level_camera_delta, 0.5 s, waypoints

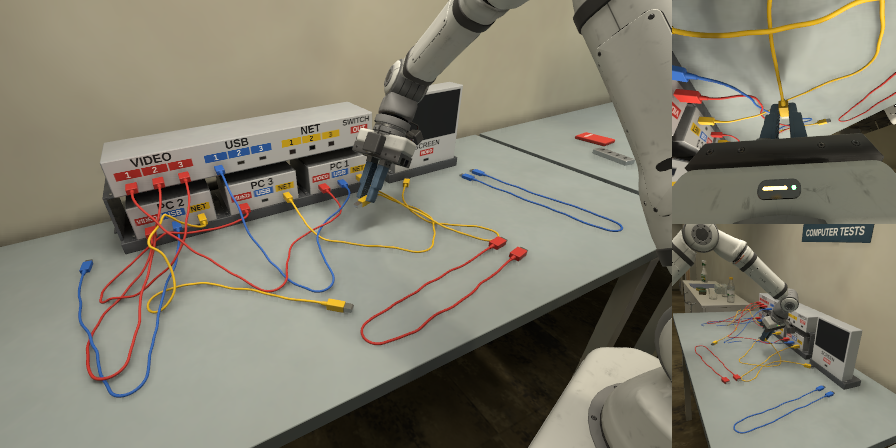R 46 336 645, -36 85 -38, 72 0 -69, 13. Camera 412, -2 53 85, 100 5 0

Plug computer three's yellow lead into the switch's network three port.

R498446506500567500487
